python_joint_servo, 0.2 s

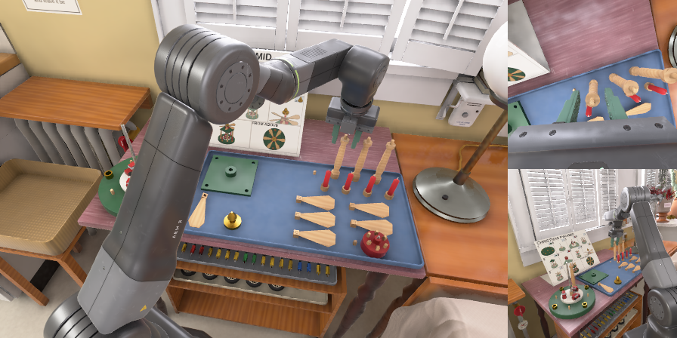R joints 9 45 52 4 72 -20, 710 -151 140, 20 4 -98, 18 -98 0, 40. Torso joints 310. Base. Camera 61 -282 643, 60 38 -70, 54 -84 1
arm.servo_j([0.155, 0.789, 0.905, 0.075, 1.249, -0.351])
arm.gripper.move(0.040)
torso.move(0.310)
base.move(0.000, 0.000, 0.000)

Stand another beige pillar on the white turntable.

arm.servo_j([0.152, 0.790, 0.905, 0.066, 1.249, -0.347])
arm.gripper.move(0.016)
